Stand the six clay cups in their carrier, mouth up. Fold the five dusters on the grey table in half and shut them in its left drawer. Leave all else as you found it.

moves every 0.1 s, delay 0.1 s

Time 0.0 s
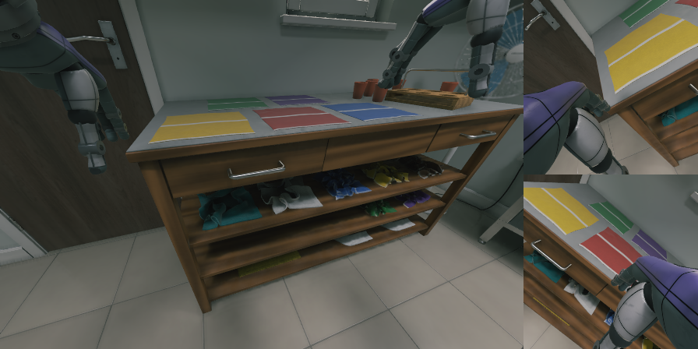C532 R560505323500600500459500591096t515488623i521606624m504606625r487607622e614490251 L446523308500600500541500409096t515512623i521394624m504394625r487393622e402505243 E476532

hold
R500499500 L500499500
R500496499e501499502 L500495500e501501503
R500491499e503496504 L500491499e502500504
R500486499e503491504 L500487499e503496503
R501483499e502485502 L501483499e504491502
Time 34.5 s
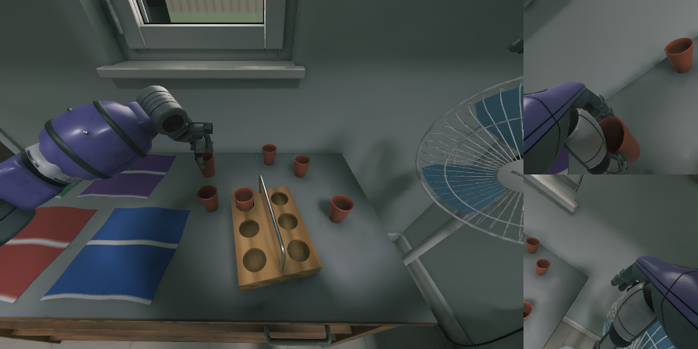C542 R594505314500600500500500600096t515488623i521606624m504606625r487607622e614488225 L456580360500600500499500400047t515485624i524424625m506423625r490458556e404546283 E500542

L522478467499495500500
L526484461499495500500e502493503
L527491460500496500500
L526497463500496500500
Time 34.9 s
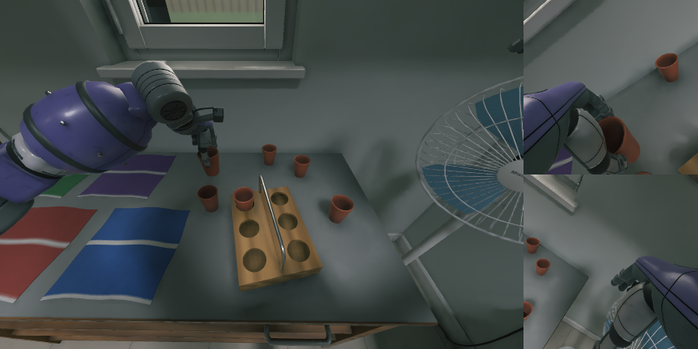C542 R594505314500600500500500600096t515488623i521606624m504606625r487607622e614488225 L465570348500600500505500400047t515485624i524424625m506423625r490458556e405543284 E500542

L527502464499496500500
L526501466499496500500e515501510
L526501466499496500500e516491512
L526501467499496500500e515483513
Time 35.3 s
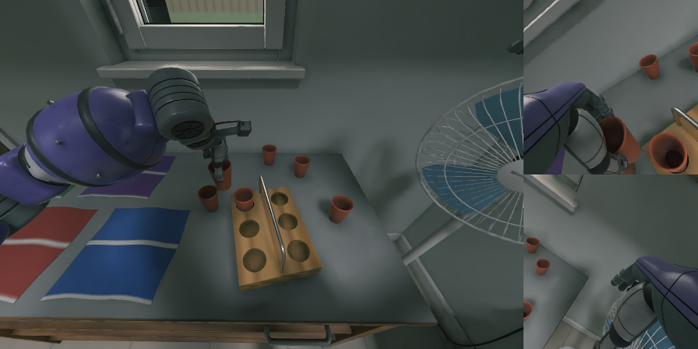C542 R594506314500600500500500600096t515488623i521606624m504606625r487607622e615488225 L476569333500600500511500401047t515485624i524424625m506423625r490458556e409543287 E500542

L523501471500496500500e516480512
L521501473500496500500e516478511
L519504475499497500500e516478510
L517507477499498500500e517479509
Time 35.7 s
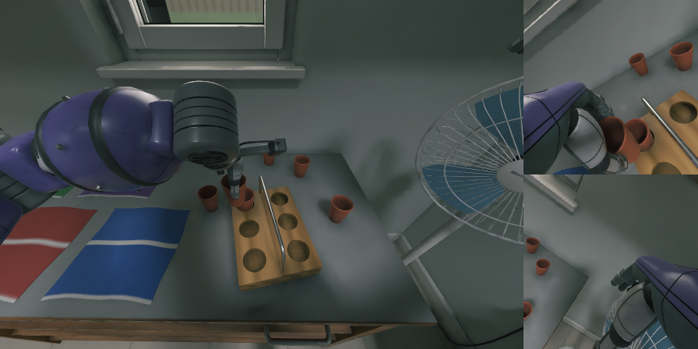C542 R594506314500600500500500600096t515488623i521606624m504606625r487607622e615488225 L486570320500600501517501401047t515485624i524424625m506423625r490458556e416536292 E500542

L514509482499498500500e514482507
L511511486e512486505
L506513492500499500500e507490503
L502516497e503491501
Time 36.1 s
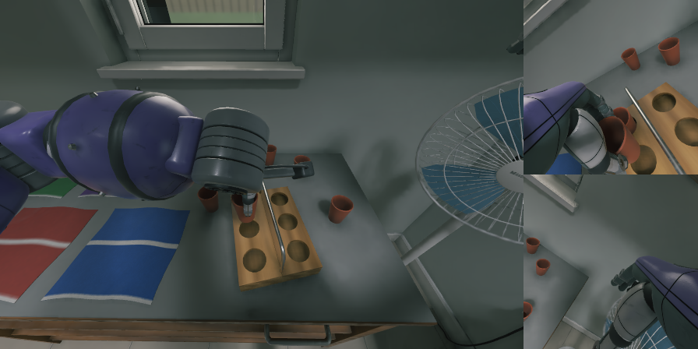C542 R594506314500600500500500600096t515488623i521606624m504606625r487607622e615488225 L492574312500600500520500402047t515485624i524424625m506423625r490458556e422529295 E500542

L500517500e501493500
L500517501e500499500
L500511500
L500504500
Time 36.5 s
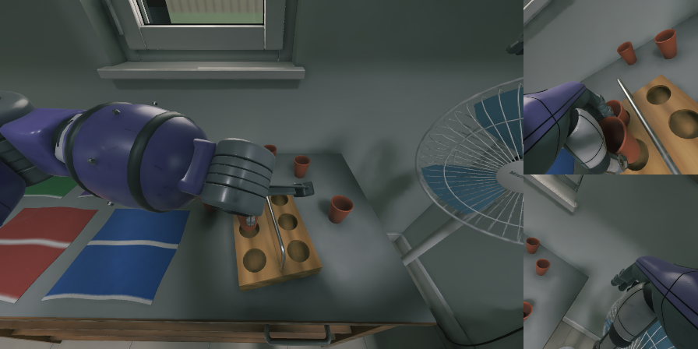C542 R594506314500600500500500600096t515488623i521606624m504606625r487607622e615488225 L492581312500600500520500402047t515485624i524424625m506423625r490458556e423526296 E500542

L500500500
hold
L500501500
L500506500
L500511499t500485498i500507499r500499500
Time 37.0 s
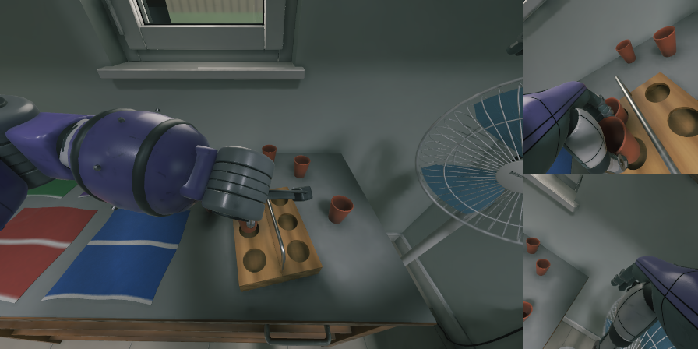C542 R594506314500600500500500600096t515488623i521606624m504606625r487607622e615488225 L492583312500600500520500402047t515485624i524424625m506423625r490458556e423527296 E500542

L500514499
L500514499
L500513500
L500512500
